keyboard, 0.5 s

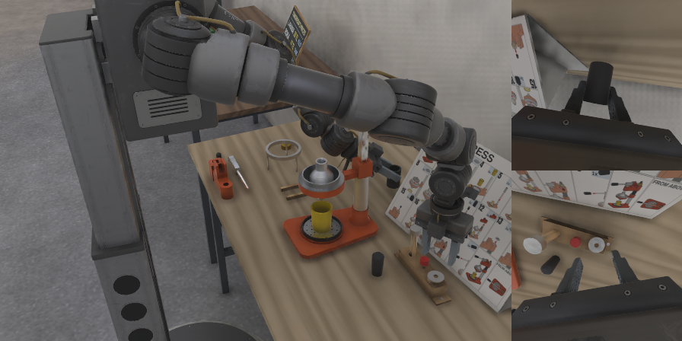R 362 854 927, 0 100 0, 74 0 -67, 52. L 352 900 1331, 82 57 -4, 5 0 100, 37. Base. Camera 973, -4 54 84, 100 6 0

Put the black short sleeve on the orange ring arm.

L> a16 r65 s19 e3 j1 x10
